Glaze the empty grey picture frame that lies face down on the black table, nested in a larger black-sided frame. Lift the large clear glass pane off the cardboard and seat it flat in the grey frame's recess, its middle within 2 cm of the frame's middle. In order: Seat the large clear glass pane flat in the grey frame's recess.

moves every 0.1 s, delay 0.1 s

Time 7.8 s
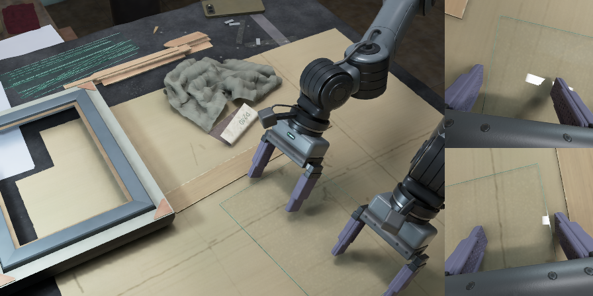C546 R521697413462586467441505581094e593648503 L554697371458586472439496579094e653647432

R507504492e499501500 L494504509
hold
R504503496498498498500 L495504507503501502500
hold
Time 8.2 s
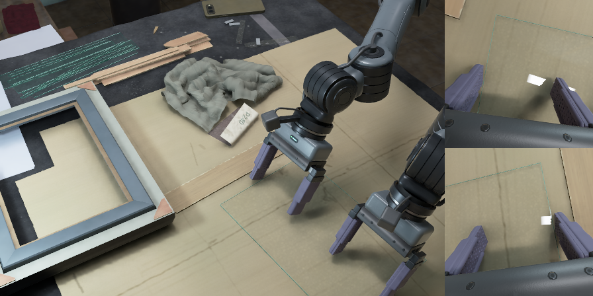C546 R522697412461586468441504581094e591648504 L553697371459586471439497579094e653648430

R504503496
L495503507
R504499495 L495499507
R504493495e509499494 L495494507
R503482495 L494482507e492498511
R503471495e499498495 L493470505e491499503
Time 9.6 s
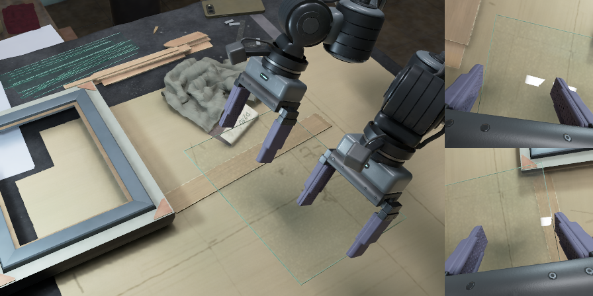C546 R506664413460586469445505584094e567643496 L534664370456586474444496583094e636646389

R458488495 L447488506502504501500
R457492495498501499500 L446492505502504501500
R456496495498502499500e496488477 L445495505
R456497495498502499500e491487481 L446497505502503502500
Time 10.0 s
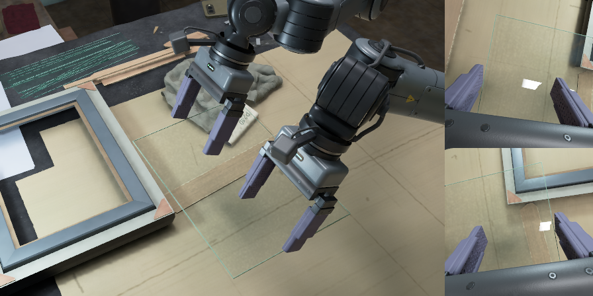C546 R485660412459587471448505586094e564638486 L512660369456587476447496584094e614642397

R458498496498501500500e489485482 L449499506502504502500
R462499495498501500500e489482480 L453500506
R472500495e491484482 L462499506501503501500
R481500494498500499500 L472499506
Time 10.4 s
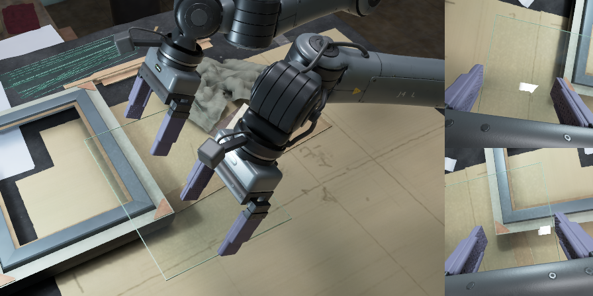C546 R466660413458586472451505587094e558631479 L492660368455587478449495586094e596633408

R491500494 L483499507
R498499495499500500500 L491498507
R502498494 L495498507
hold
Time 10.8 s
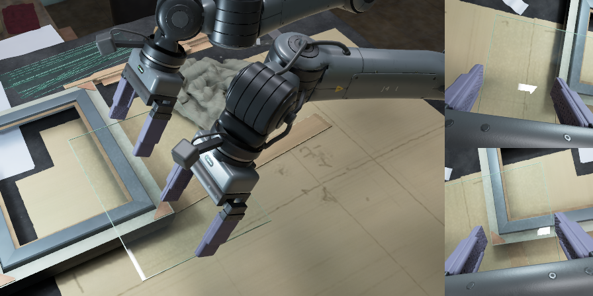C546 R461661413458586472452505588094e555628476 L486661368455587478450496587094e591628409

hold
B500499500
B503493500
B509483500
B515472500
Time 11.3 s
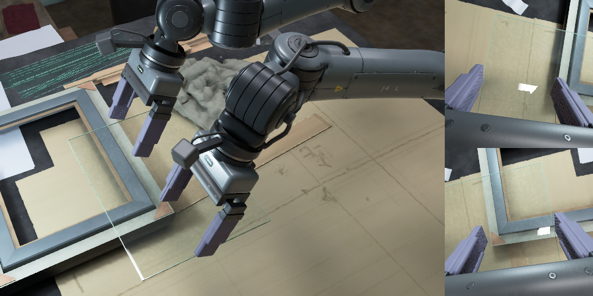C546 R461661413458586472452505588094e554628477 L486661368455587478450496586094e590628410

B521461500
B525453501
B527448501
B528446501
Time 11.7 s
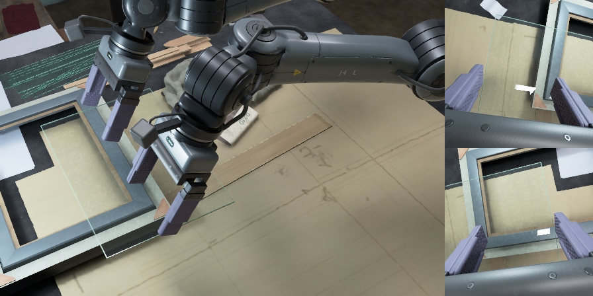C546 R446661423458586472452504588094e540628487 L471661379455586478450496586094e575628420

B528447500
B526450500
B523456501
B519465501
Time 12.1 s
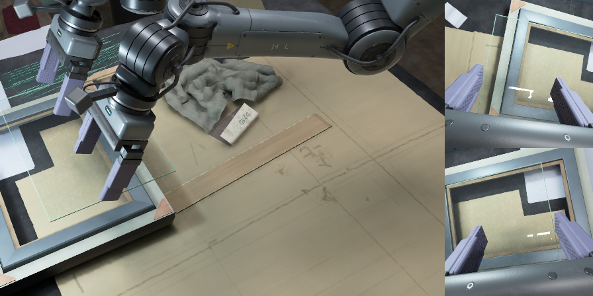C546 R424661438458586472452504588094e518628502 L449661394455586478450495586094e553628435

B513476500
B507487500
hold
hold
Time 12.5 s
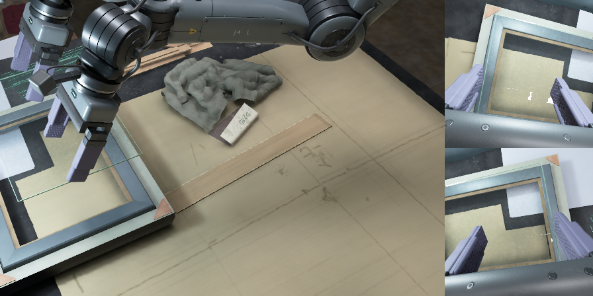C546 R412660446458586472452504588094e507628509 L437661401455586478450495586094e542628443

hold
hold
hold
hold
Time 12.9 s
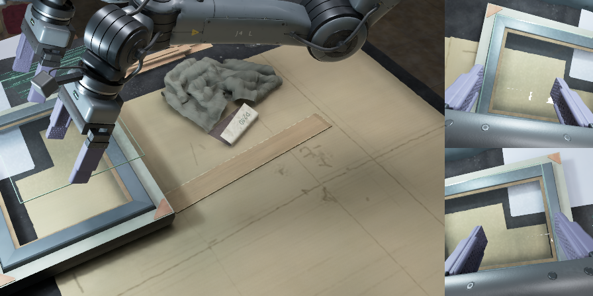C546 R413661445458586472452505588094e507628509 L439661401455586478450496586094e543628442

hold
R503503493 L495502505
R501509492498499499500e503500498 L494509504
R499520490e503500498 L492519503501502501500e500500504
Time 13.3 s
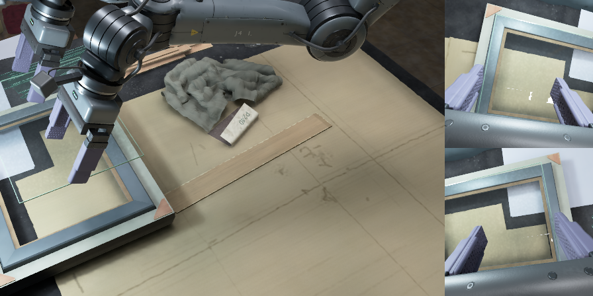C546 R413661445458586472452504588094e507628509 L438662400455586478450496586094e542628443

R497529489498500499500e502499497 L490527502e500500502
R497533488e500497495 L489531501e496497502
R496532488498499499500e498494494 L488530501501502501500
R496528489498499499500 L488527501
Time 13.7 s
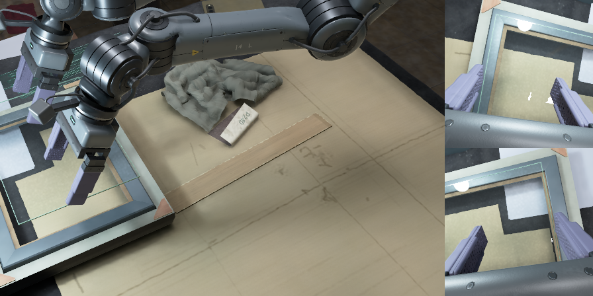C546 R411673443458586472453505588094e507627508 L435673398455587478450496587094e542627443

R498522490498500499500 L490522502
R500513491 L493513504
R502505492 L495505506501501500500
R503500493 L496501506
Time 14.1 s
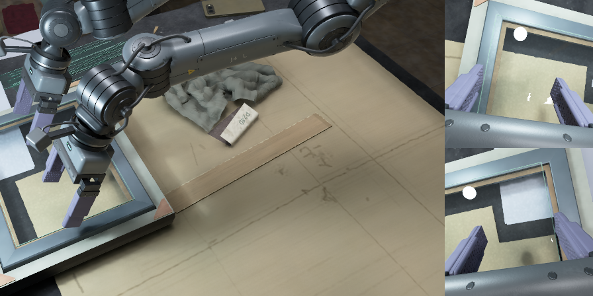C546 R408684442458586472453506588094e504624507 L433683396455586478451496587094e539625442

R503499493 L496498506501501501500
hold
hold
hold
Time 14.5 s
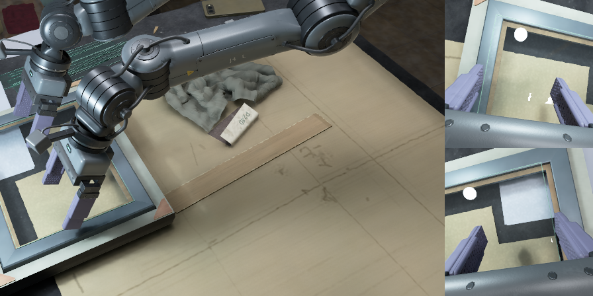C546 R408685441458586472453506588094e504624507 L433684396455587478451497587094e539625441

R503500494 L496500507
R503502494498499499500 L496502507501501501500
R503504494 L496503507
R503504493497498499500 L496502507501501500500
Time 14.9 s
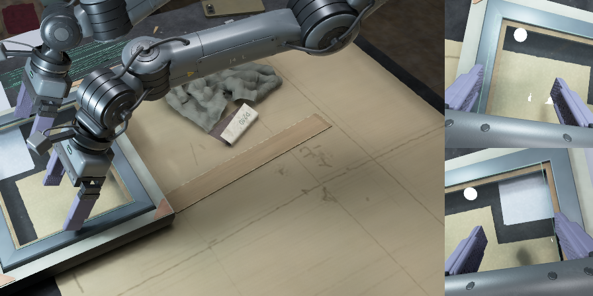C546 R408686442458586472453507588094e504624507 L433685397455587478451497587094e539625441

R504504493 L497502507500501500500
R504504494498499499500 L497502507
L498502507
R505501494
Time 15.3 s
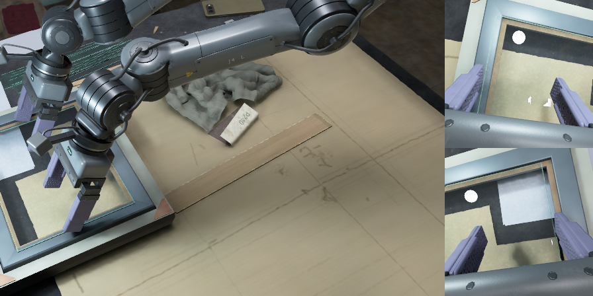C546 R408688441459586471453507588094e504624507 L432686397456586476451499587094e539624441

hold
hold
R503500496 L498501505
R502500497 L499501503
R501499499 L500501502
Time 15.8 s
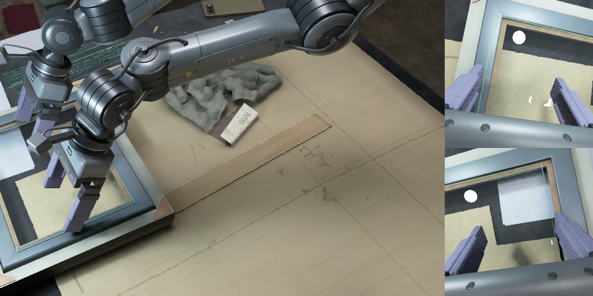C546 R408688441459586471453507588094e504624507 L432686397456586476451499587094e539624441

R500497500 L500501501
R500492501 L500501500
R499488502
R496493507
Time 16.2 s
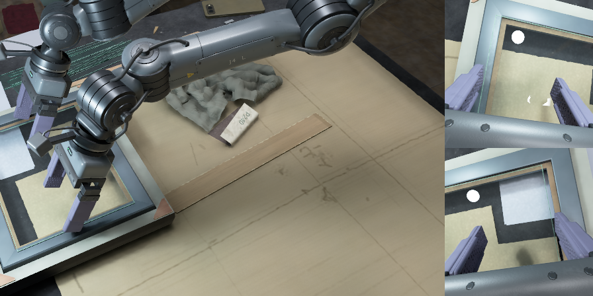C546 R408685442460586469452509587094e504624507 L432686397455586477452498587094e539624441

R494499511
R496504509
R499508504
R501507501 L499502503
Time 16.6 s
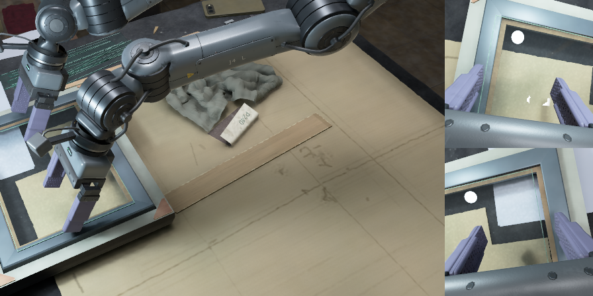C546 R406685445460586469452509587094e504625508 L432686396455586477452498587094e539624441

L498502506
L497502508
L497502509
L497501509
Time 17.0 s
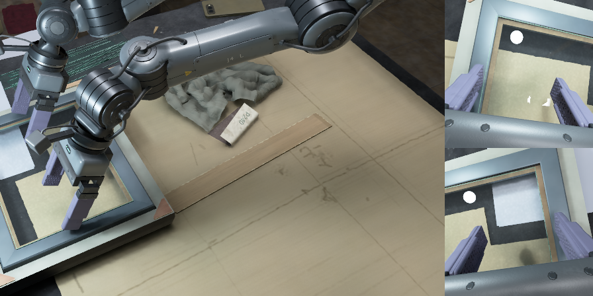C546 R406686445459586470452508588094e504625508 L431686398455586477451498587094e538624442

L497501510
R501503500499500499500
hold
L500501501
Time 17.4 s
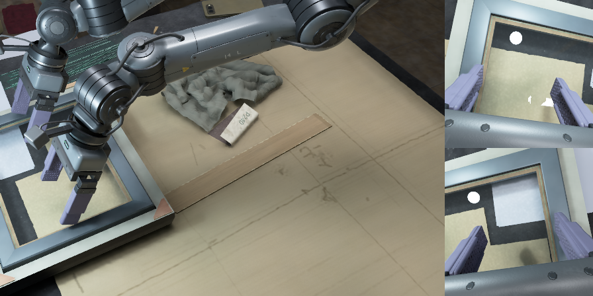C546 R406686445459586470453509588094e504625508 L430686400455586477452498587094e537623443

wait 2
R502498500 L500496501
R502492501e502504503 L500490501
R502479501e503504503 L501479501
R502470502e505504502 L503469501e506506501
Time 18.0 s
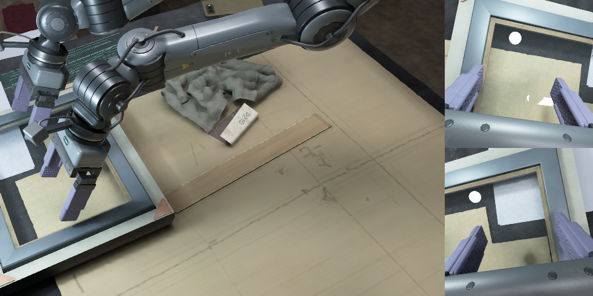C546 R407683446460586469452509588094e504626508 L431683401455587478452497587094e538623443

R506464502e506505503 L506463503e508508500
R510463505 L510463504
R512468506 L512468507
R511475507 L511475507
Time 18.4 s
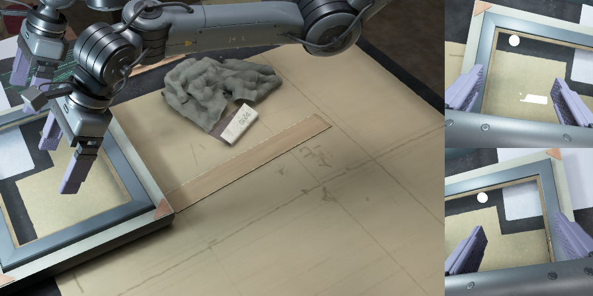C546 R410667447460586469452510587094e507629510 L434667403455586478452497588094e541626444

R508485505 L508485504
R504493502 L504493502
hold
hold
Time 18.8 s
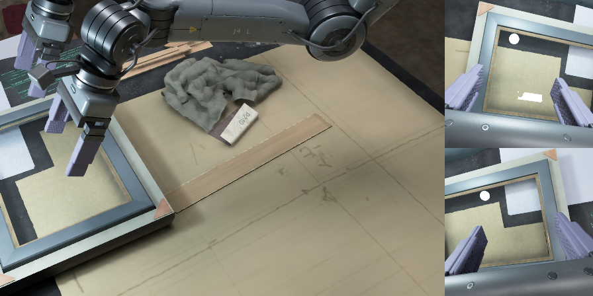C546 R413662449460586469452509587094e508631512 L437661404455586478452497588094e543628443

hold
hold
hold
hold
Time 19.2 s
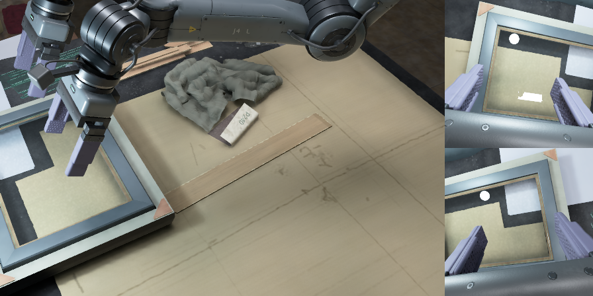C546 R413662449460586469452509587094e508631512 L437661404455587478452497588094e542628443

hold
hold
hold
hold
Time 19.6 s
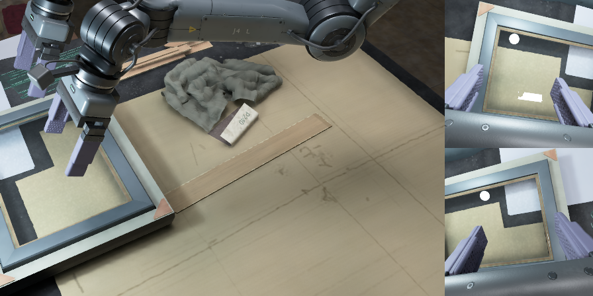C546 R413662449460586469452509587094e508631512 L437661404455587478452497588094e542628443

done
